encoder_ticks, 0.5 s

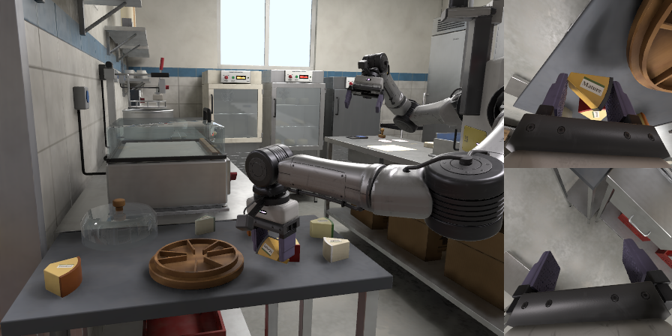R joints 56 67 -22 130 -69 91 -20, 375 -273 1206, 20 54 -82, 98 -17 12, 94. L joints 57 59 -59 90 -101 92 90, 530 408 939, -4 -8 -100, 90 -44 0, 56. Torso joints 356. Base. Camera 376 1124 1249, 27 -94 -20, -96 -27 1
2686,2814,1802,3528,1260,3085,1817,94,2697,2716,1377,3072,896,3092,3074,56,356,0,0,2048

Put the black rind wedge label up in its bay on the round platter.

2686,2814,1802,3529,1260,3085,1817,94,2680,2787,1316,3257,637,2947,2800,53,356,0,0,2048
